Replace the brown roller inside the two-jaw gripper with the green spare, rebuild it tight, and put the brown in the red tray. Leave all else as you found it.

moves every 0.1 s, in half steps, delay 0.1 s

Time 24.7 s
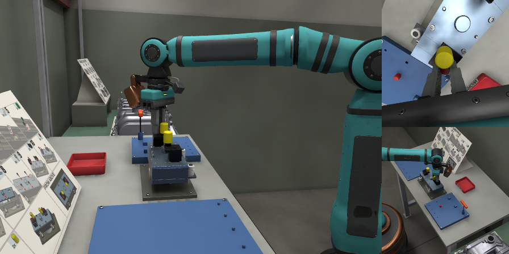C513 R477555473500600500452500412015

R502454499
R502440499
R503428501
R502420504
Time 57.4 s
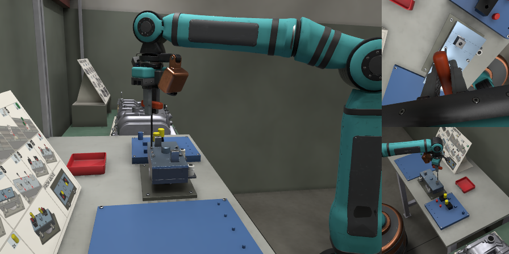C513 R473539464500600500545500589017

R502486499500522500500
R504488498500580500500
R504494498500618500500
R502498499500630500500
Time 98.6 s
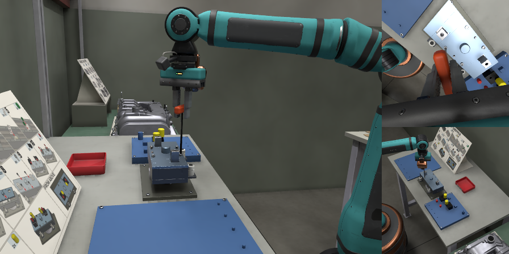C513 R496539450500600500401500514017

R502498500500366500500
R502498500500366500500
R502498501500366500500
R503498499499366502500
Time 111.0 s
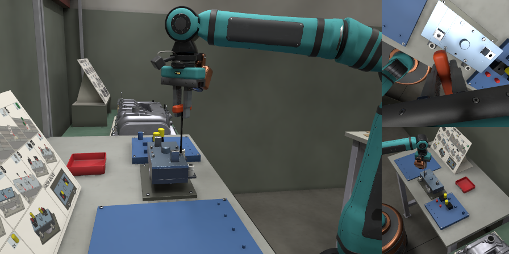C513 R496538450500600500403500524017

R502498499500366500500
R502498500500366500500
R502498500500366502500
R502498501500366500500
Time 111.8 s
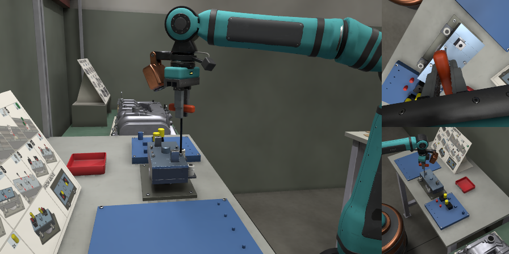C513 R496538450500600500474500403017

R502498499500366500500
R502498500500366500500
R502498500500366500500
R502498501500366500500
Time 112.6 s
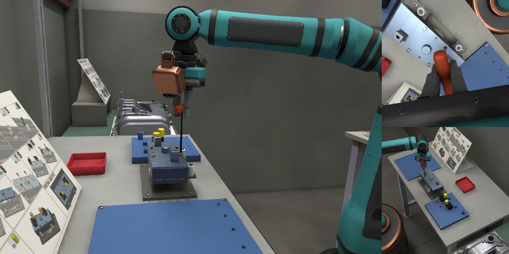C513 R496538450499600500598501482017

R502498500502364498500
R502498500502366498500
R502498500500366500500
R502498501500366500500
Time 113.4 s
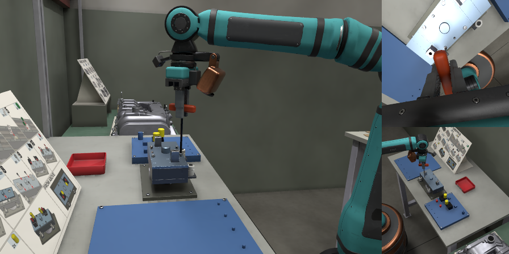C513 R496538450500600500532500595017

R503498501
R503498501500500500500
hold
R503496501500502500500
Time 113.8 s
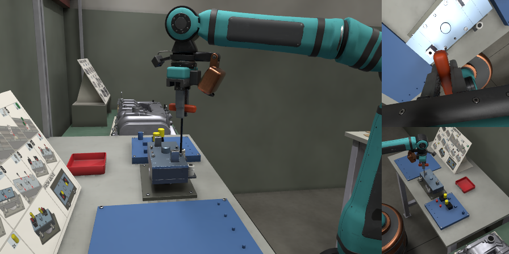C513 R496538450500600500532500595017

R502484499500508500500
R500472500500520500500
R496468499502552499500
R490474497500584500500
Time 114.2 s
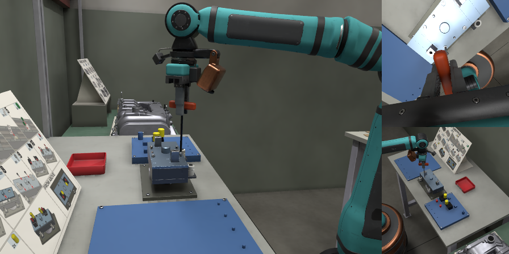C513 R495534450500600500550500587017

R488484497500610500500
R488488496499622503500
R487492496501628501500
R486494495499630502500
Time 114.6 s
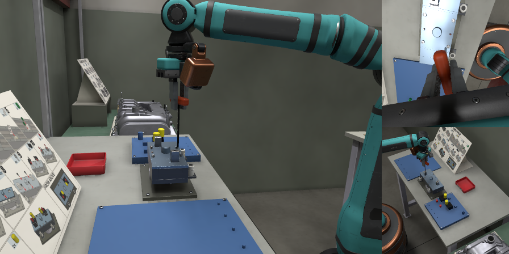C513 R493532450500600500592500540017

R486496496500630500500
R486496497500630502500
R486496496500630502500
R487496496500630502500
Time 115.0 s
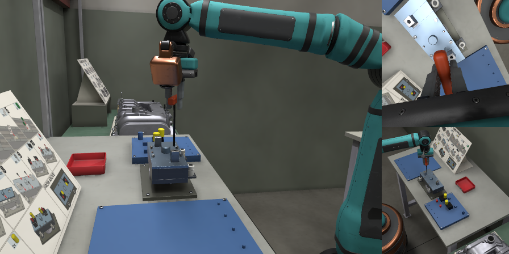C513 R490532449500600500592500462017

R486496497500630500500
R486496497500630500500
R486496497499630501500
R486496496501628503500
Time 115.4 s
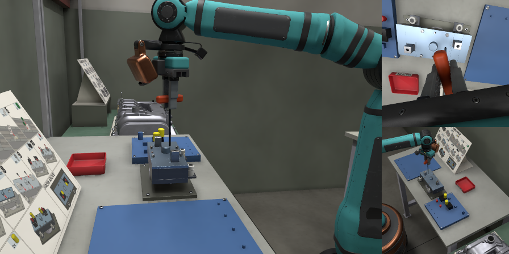C513 R487532449500600500537500407017

R487494495501628503500
R487494496500630500500
R486494496500630500500
R485496497500630500500
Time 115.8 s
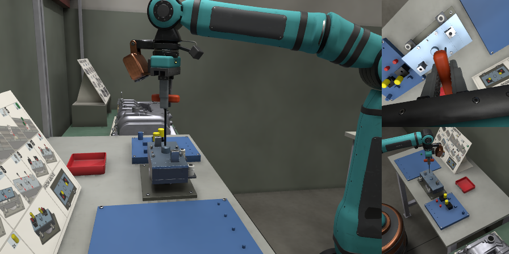C513 R484531448500600500459500409017

R486496498500630500500
R488496496500630500500
R487496496500630500500
R486496496500628500500
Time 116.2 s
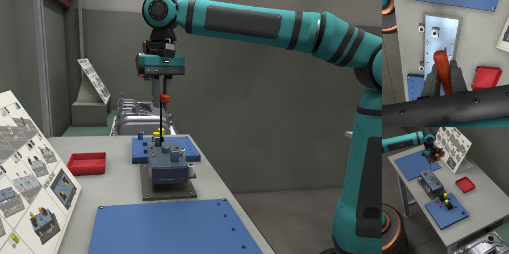C513 R482531447500600500406500465017

R484496496500630500500
R486494496500632500500
R488494497500630500500
R489496497500610500500
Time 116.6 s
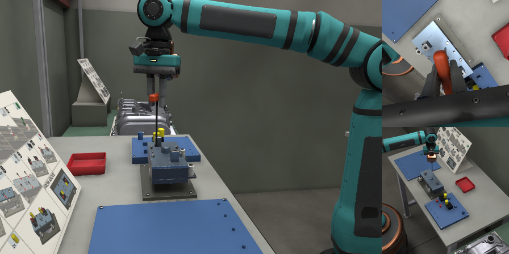C513 R478530447500600500414500552017

R492496497500586500500
R496498498500550500500
hold
R501498499500506500500
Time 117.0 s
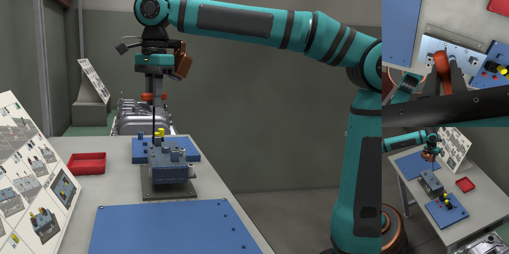C513 R477530446500600500434500575017

hold
hold
R502510501
R502524501500498500500
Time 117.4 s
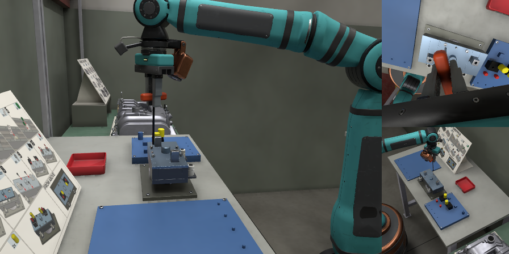C513 R477531446500600500434500575017

R503536500
R503536500
R503528500
R503518500
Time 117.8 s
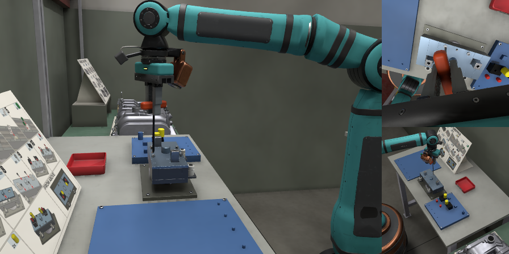C513 R477537446500600500433500575017

R501510499
hold
hold
hold
R501498501500452500500
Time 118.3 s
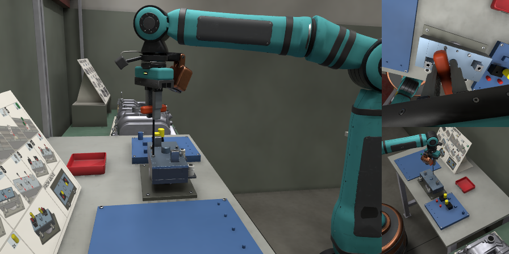C513 R477539446500600500433500575017

R501498501500406500500
R501498501500370500500
R503498501500366500500
R503498501501364502500
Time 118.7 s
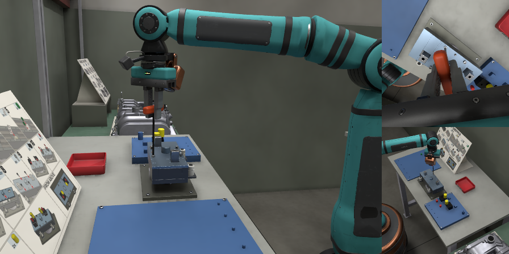C513 R477539446500600500402500519017

R502498500500364502500
R502498500500364502500
R502498500500364500500
R502498501500364500500
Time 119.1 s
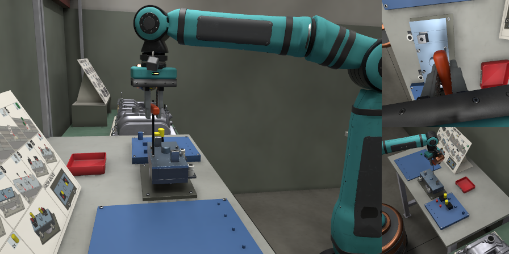C513 R477539446500600500414500448017

R503498500500364500500
R503498500500364500500
R502498499500364500500
R502498499500364500500
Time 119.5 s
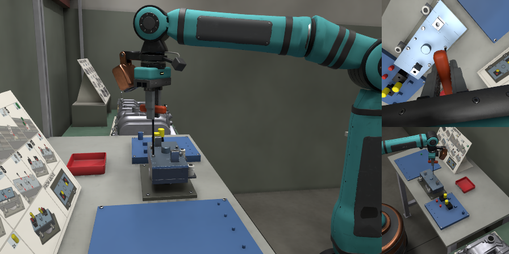C513 R477539446500600500481500402017

R502498500500364500500
R502498500500364500500
R502498501500364500500
R502498501500364500500
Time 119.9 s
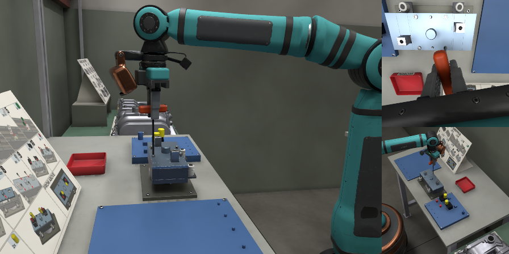C513 R477539446500600500560500420017

R503498500500364500500
R503498500500364500500
R502498499502364499500
R502498500502364500500
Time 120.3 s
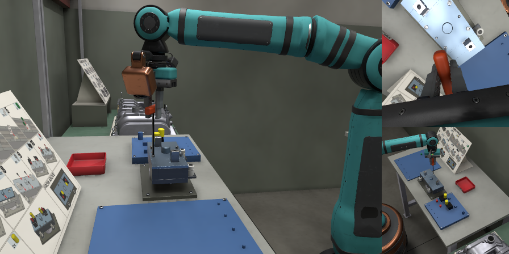C513 R477539446500600500600500502017

R502498500502364500500
R502498500500364500500
R502498501500364500500
R502498501500368500500
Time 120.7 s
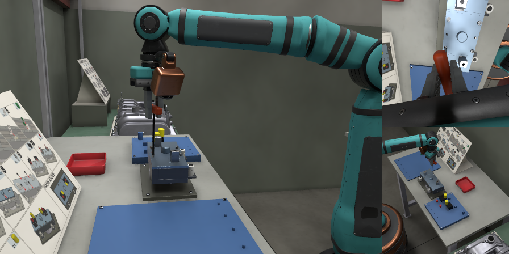C513 R477539446500600500573500568017

R503494500501402502500
R502488499
R502486499503520501500
R502488499500580500500
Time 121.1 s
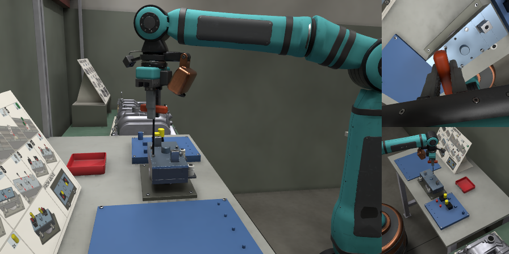C513 R477537446500600500532500595017

R502494499500618500500
R502498499500632500500
R502498499500634500500
R503498500499634502500
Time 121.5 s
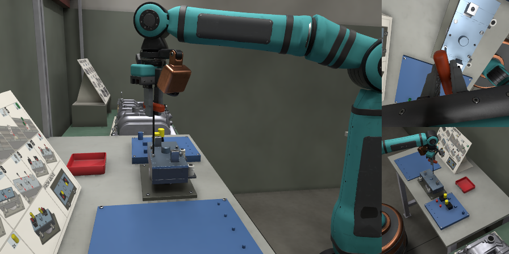C513 R477537446500600500583500556017

R502498501499634502500
R502498501499634502500
R502498500500634500500
R502498500500634500500
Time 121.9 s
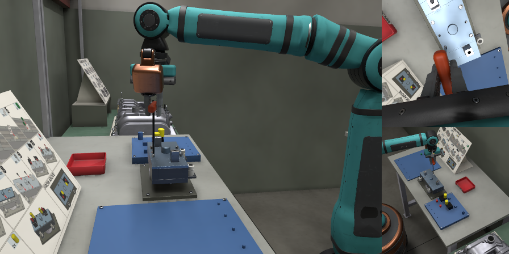C513 R477537446500600500597500477017

R502496499500634500500
R503496501499634503500
R503496500500634503500
R502498501500634500500
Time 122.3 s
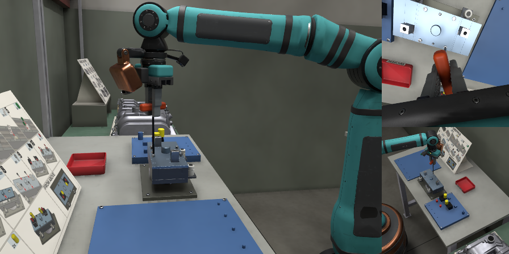C513 R477537446500600500540500408017

R502498501500634500500
R502498500500634500500
R504498500500634500500
R504498499500634500500
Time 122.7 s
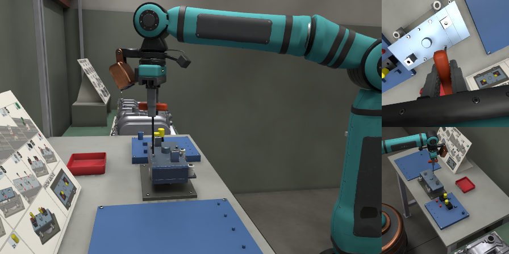C513 R477537447500600500459500409017

R502498499500634500500
R502498499500634500500
R501496499500634500500
R503496499500634500500
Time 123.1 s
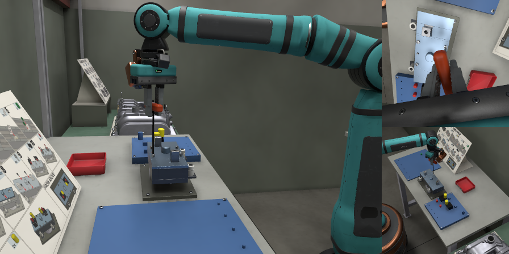C513 R477537447500600500405499468017

R503498499501634498500
R502498500500634498500
R502498500500634500500
R502498499500632500500
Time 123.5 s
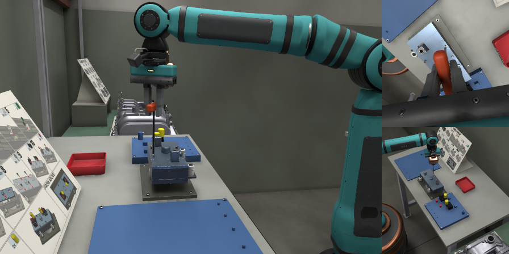C513 R477537447500600500408500538017

R504500498500598500500
R502502499500554500500
R501504498
R502506501
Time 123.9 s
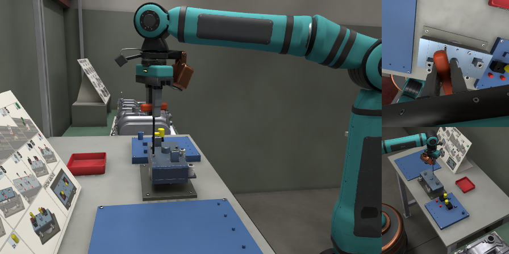C513 R477538446500600500441500581017

R503504500
hold
hold
R503498500500454500500
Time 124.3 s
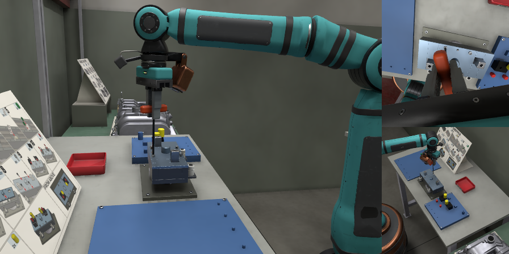C513 R477539446500600500441500581017

R502498501500408500500
R502498501500374500500
R503498500500368500500
R503498501501366502500
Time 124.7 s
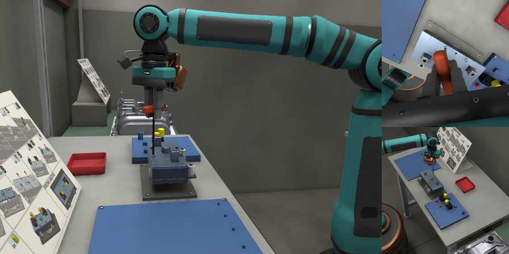C513 R477539447500600500405500530017

R502498499501366502500
R502498500500366500500
R502498500500366500500
R502498501500366500500
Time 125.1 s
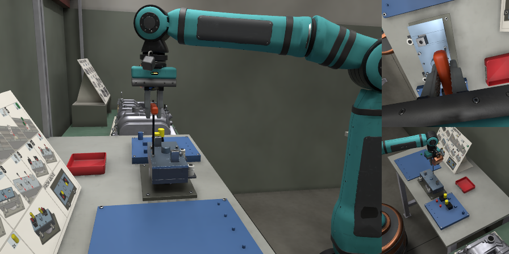C513 R477538446500600500413500450017

R503498499500366500500
R503498500500366500500
R502498499500364500500
R503498501500366500500
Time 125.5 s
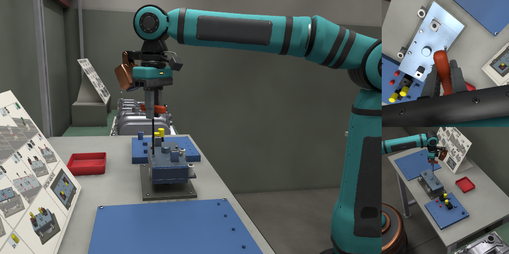C513 R477538446500600500478500402017

R502498500500366500500
R502498500500366500500
R502498500500364500500
R502498501500366500500
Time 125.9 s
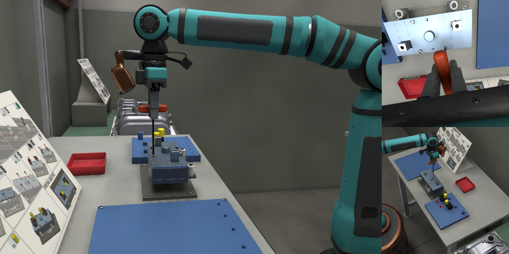C513 R477538446500600500548500412017

R502498501500366500500
R503498500500366500500
R502498499500366500500
R502498499502366499500
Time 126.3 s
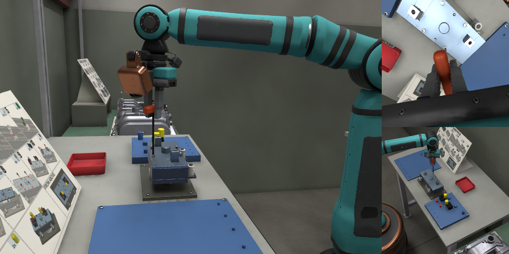C513 R477538446500600500599500486017

R502498500502366500500
R502498500500364500500
R502498501500366500500
R502498501500366500500
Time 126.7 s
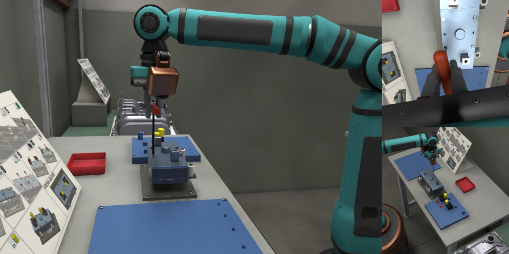C513 R477538446500600499577501564017

R503496500502374501500
R503492500501410502500
R502488499503462501500
R502486499502534499500
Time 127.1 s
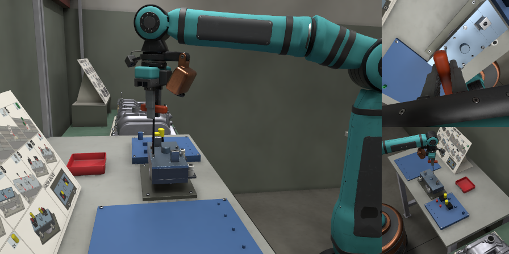C513 R477538446500600499529501596017

R502490499500590500500
R502496499500622500500
R502498499498632501500
R500498500500632500500
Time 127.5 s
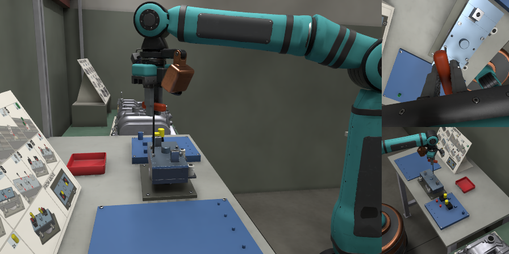C513 R477537446500600500573500569017

R502498501499634502500
R502498501500634500500
R502498500500634502500
R502496500500634500500
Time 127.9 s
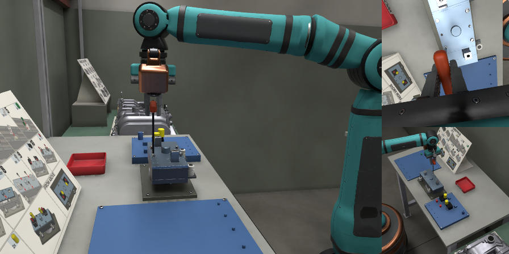C513 R477537446500600500600500493017

R502498500500634502500
R502498499500634500500
R503498501501634502500
R503496500500634500500
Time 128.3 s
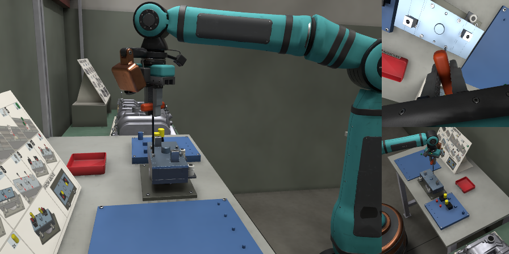C513 R477537446500600500554500416017

R503496499500634500500
R503498499499634502500
R502498500500634502500
R504498500500634500500
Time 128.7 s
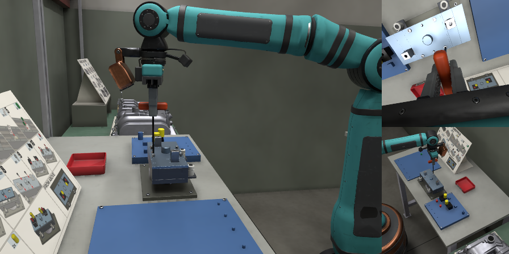C513 R477537447500600500475500403017

R502496500500634500500
R502498499502636499500
R502498499502636499500
R503498500500634500500
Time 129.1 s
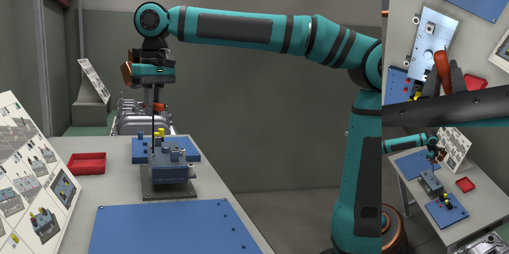C513 R477537446500600500412500453017

R503498499500634500500
R502498501500634500500
R502498498500634500500
R502498500500634500500
